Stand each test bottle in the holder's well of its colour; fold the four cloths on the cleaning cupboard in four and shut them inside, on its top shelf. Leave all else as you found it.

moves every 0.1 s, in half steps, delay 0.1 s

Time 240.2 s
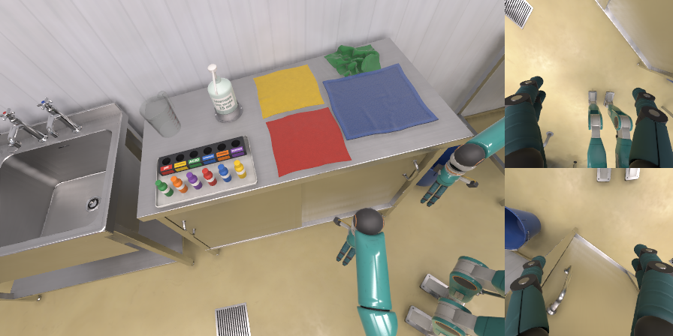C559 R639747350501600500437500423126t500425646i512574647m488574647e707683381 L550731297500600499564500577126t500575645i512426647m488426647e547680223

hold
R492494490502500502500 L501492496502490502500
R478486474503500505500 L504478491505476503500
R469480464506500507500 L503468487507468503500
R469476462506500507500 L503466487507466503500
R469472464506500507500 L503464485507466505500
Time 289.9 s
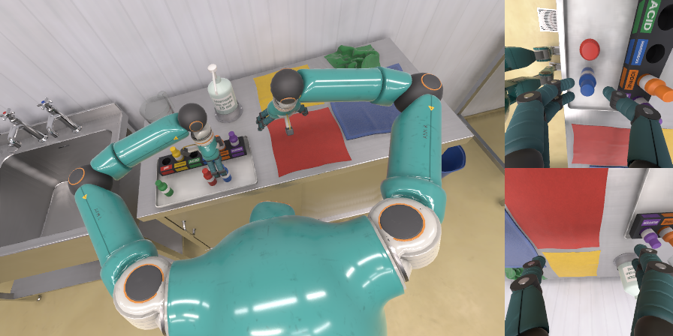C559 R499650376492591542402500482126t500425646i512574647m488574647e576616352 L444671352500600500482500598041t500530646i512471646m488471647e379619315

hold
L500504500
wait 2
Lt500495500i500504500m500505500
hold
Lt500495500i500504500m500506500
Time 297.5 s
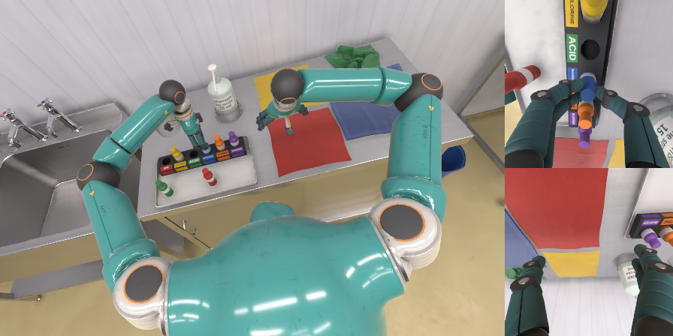C559 R499650376492591542402500482126t500425646i512574647m488574647e576616352 L425672380500600500482500598014t500517646i512486647m488485647e382620318

Lt500508500i500491500m500492500
Lt500511500i500486500m500488500
Li500489500
hold
hold
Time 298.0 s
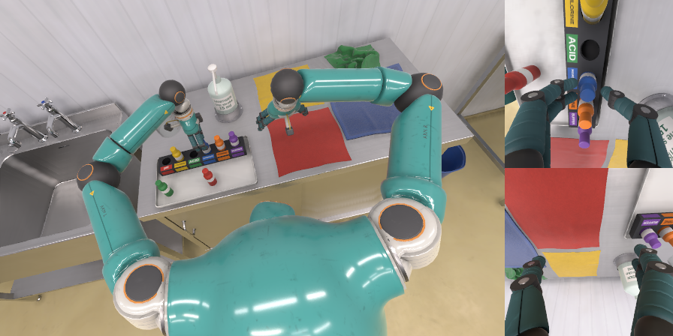C559 R499650376492591542402500482126t500425646i512574647m488574647e576616352 L425672380500600500482500598037t500528646i512474647m488474647e382620318

hold
hold
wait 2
L500474498
L501450496
L503452487
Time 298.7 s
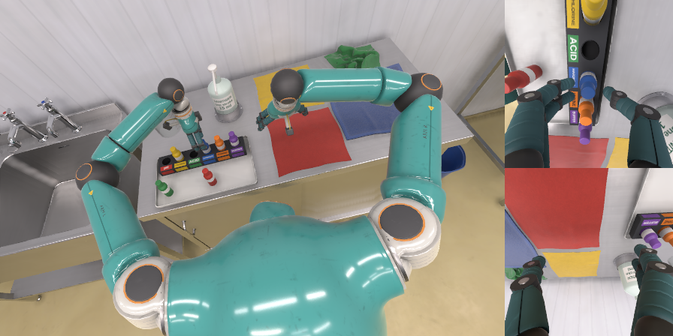C559 R499650376492591542402500482126t500425646i512574647m488574647e576616352 L425668380500600500482500598042t500530646i512471647m488471647e382619318

L506470470
L510480451
L512484436
L514492433
L512498436
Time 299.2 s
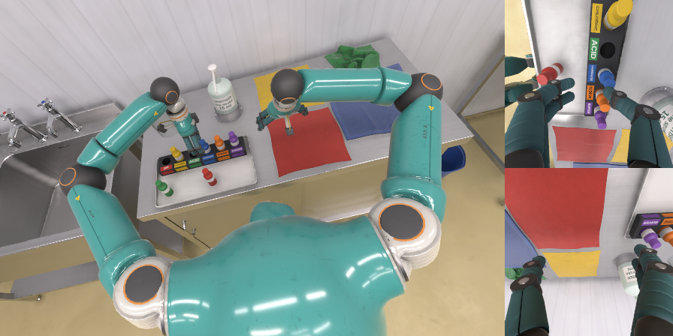C559 R499650376492591542402500481126t500425646i512574647m488574647e576616352 L427661368500600500482499598042t500530646i512471647m488471647e377615314

L511508440
L512512444
L510518444
L511522446
L507514468
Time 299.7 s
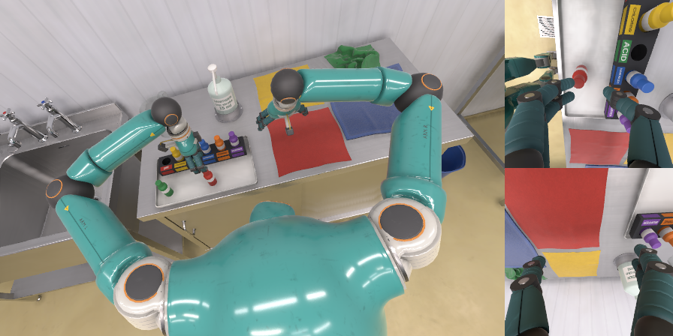C559 R499650376492591542402500481126t500425646i512574647m488574647e576616351 L430664352500600500482500598042t500530646i512471647m488471647e371615307

L502504489
hold
hold
hold
L500510500
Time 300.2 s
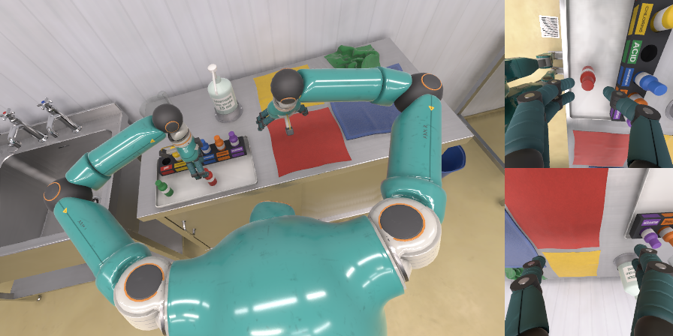C559 R499650376492591542402500482126t500425646i512574647m488574647e576616352 L430665349500600500482500598042t500530646i512471647m488471647e370616306

L500522502
L500526502
L500524500
L500524500
L500522500
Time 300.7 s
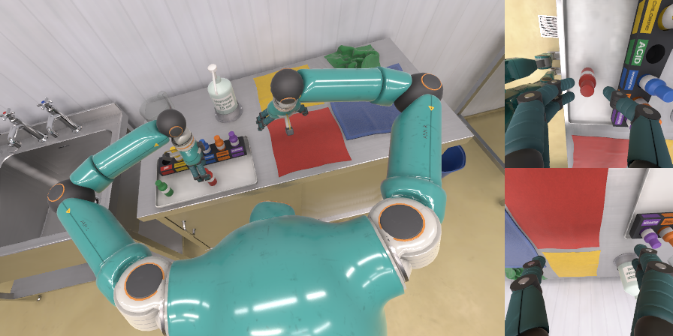C559 R499650376492591542402500482126t500425646i512574647m488574647e576616352 L430671349500600500482500598042t500530646i512471647m488471647e369619306

L500512500
hold
hold
Lt500495500i500504500m500505500
Li500505500
Lt500495500i500505500m500505500
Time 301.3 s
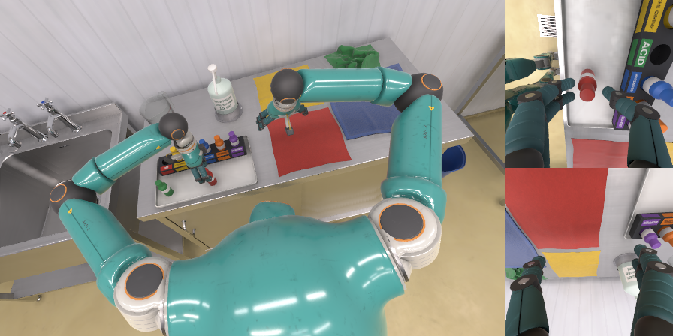C559 R499650376492591542402500482126t500425646i512574647m488574647e576616352 L430673349500600500482500598038t500528646i512473647m488473647e369620306

Lt500495500i500505500m500505500
Lt500495500i500505500m500505500
Lt500495500i500505500m500505500
Lt500495500i500505500m500505500
Lt500495500i500505500m500505500
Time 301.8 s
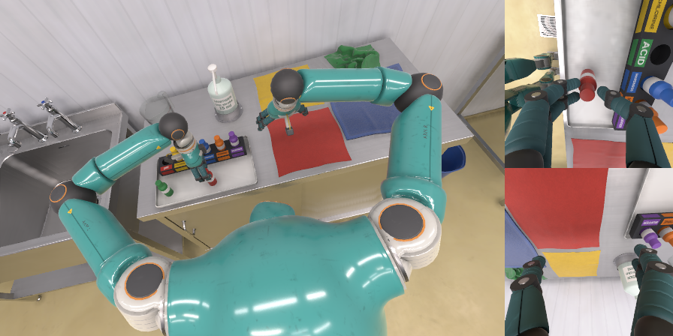C559 R499650376492591542402500482126t500425646i512574647m488574647e576616352 L430673349500600500482500598023t500520646i512480647m488480647e369620306

Lt500495500i500505500m500505500
Lt500495500i500505500m500506500
Lt500499500i500505500m500501500
Li500505500
L500502500t500495498i500502499m500504498
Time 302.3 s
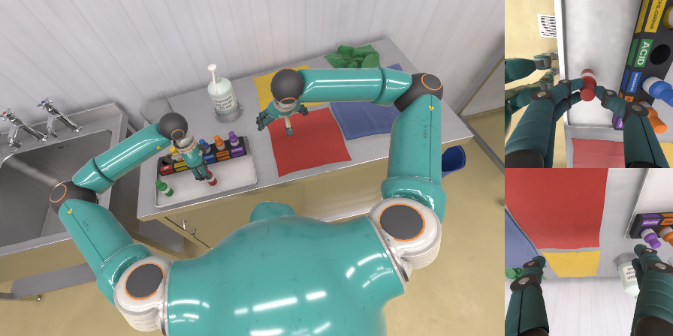C559 R499650376492591542402500482126t500425646i512574647m488574647e576616352 L430673349500600500482500598015t500517646i512486647m488484647e369620306

Lt500491497i500503498m500507498
hold
Li500504498
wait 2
L500478500
L500456502
L496450517
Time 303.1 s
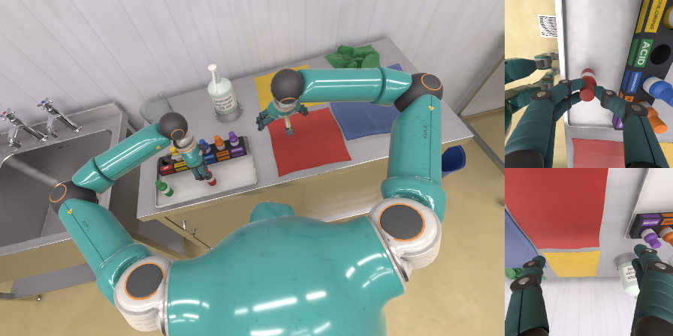C559 R499650376492591541402500482126t500425646i512574647m488574647e576616352 L430672349500600500482500598013t500515646i512486646m488484647e369620306

L490456531
L485464544t500492497i500505498m500508497
L479472552t500491497i500506498
L473482543t500491496m500509497
L465492528502500500500
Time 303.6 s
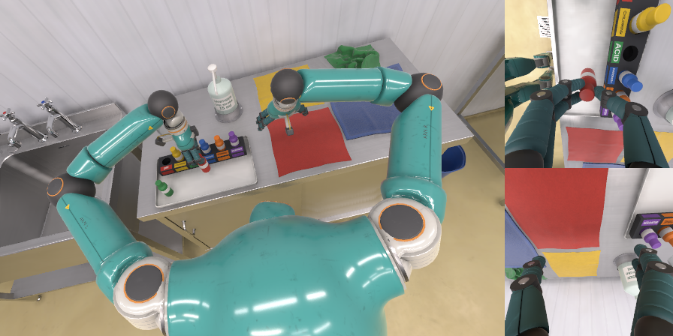C559 R499650376492591542402500482126t500425646i512574647m488574647e576616352 L427661358500600500482500598013t500515646i512486646m488484647e372615309

L458496513
L449498503
L443498492
L440500487
L437500483
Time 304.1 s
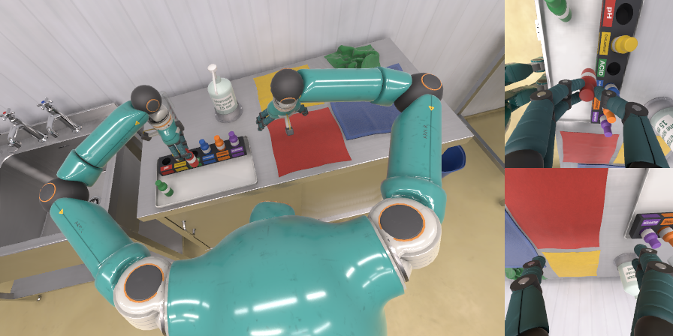C559 R499650376492591542402500481126t500425646i512574647m488574647e576616352 L415659362501600500482500598012t500515645i512486646m488484647e368614304

L435500482
L435498482
L437500485
L443500494
L447500503
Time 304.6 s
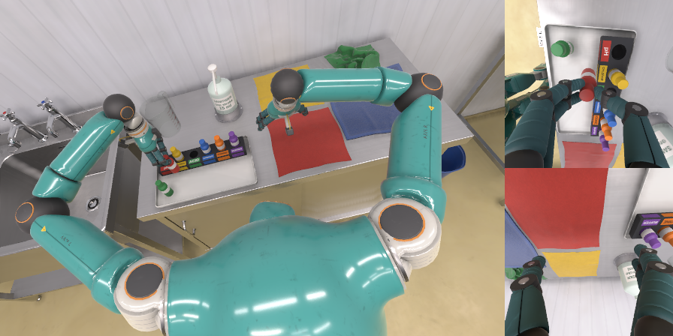C559 R499650376492591542402500481126t500425646i512574647m488574647e576616351 L398659357501600501482500598012t500515645i512486646m488484647e361613293

L456500516
L463500529
L473502543
L479502552
L485510552
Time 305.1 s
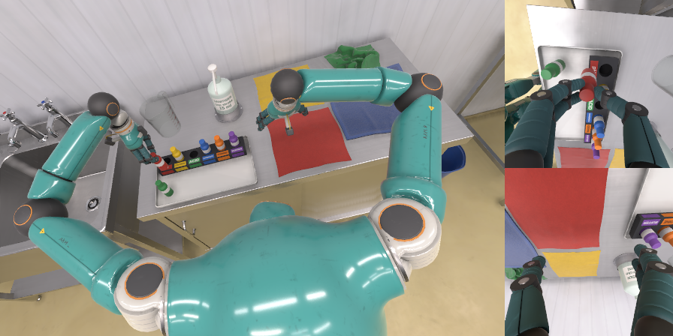C559 R499650376492591542402500482126t500425646i512574647m488574647e576616352 L386660363501600500482500598012t500515645i512486646m488484647e361614293

L488516546
L494512528
hold
hold
hold
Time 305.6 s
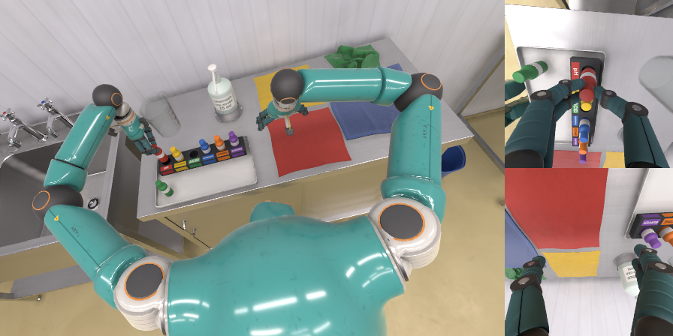C559 R499650376492591542402500482126t500425646i512574647m488574647e576616352 L384662373501600500482500598012t500515645i512486646m488484647e366615300

hold
hold
L500502500
L498506500
L498510498
L500512498
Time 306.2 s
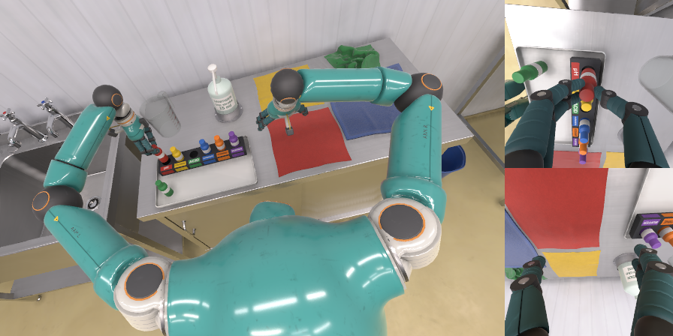C559 R499650376492591542402500482126t500425646i512574647m488574647e576616352 L384663372501600500482500598012t500515645i512486646m488484647e365616300

L500510500
L500510502
L500512500
L500512500
L500510500
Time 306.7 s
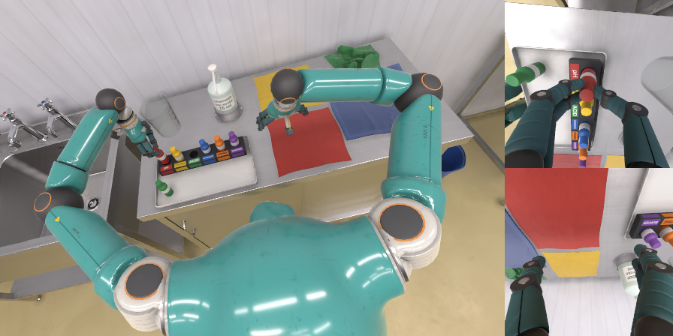C559 R499650376492591542402500482126t500425646i512574647m488574647e576616352 L384666372501600500482500598012t500515645i512486646m488484647e365617300

L500510500
L500512500
L500512500
L500510500
L500510500
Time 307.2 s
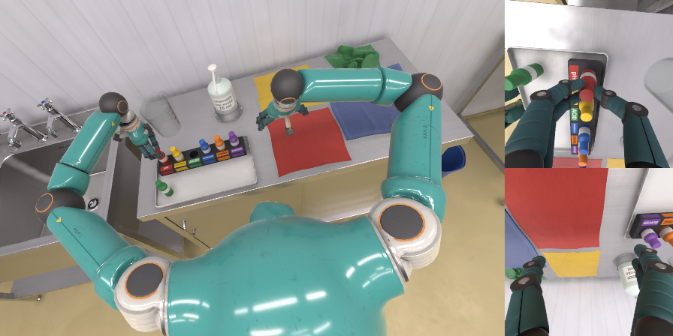C559 R499650376492591542402500482126t500425646i512574647m488574647e576616352 L384669372501600500482500598012t500515645i512486646m488484647e365618300

L500512500
L500512500
L500512500
L500510500
L500510500
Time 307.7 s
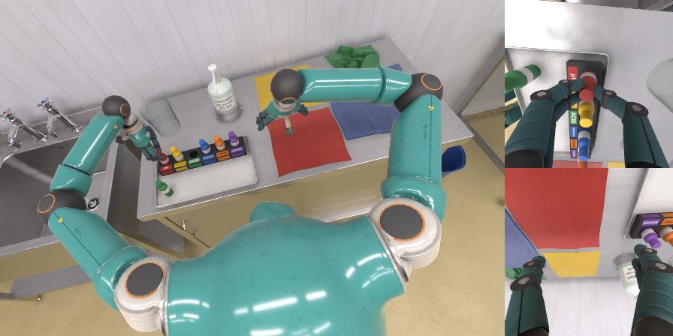C559 R499650376492591542402500482126t500425646i512574647m488574647e576616352 L384672372500600500482500598012t500515645i512486646m488484647e365620300

L500500500
hold
hold
hold
hold
